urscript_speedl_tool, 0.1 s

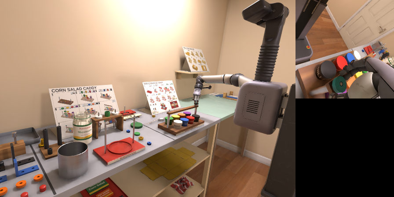R 407 311 1270, 0 100 -1, -46 -1 -89, 38, tips 13 14 104, 20 64 105, 5 64 105, -8 34 55. Base. Camera 1317, 1 23 97, 100 -6 0

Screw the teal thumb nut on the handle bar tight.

speedl(in_tool([0.000, 0.000, 0.000, 0.00, 0.00, 0.00]), a=5)
rq_move(133)
set_thumb([0.000, 0.000, 0.000])
set_index([0.000, 0.000, 0.000])
set_middle([0.000, 0.000, 0.000])
set_ring([0.000, 0.000, 0.000])
set_base([0.000, 0.000, 0.00])
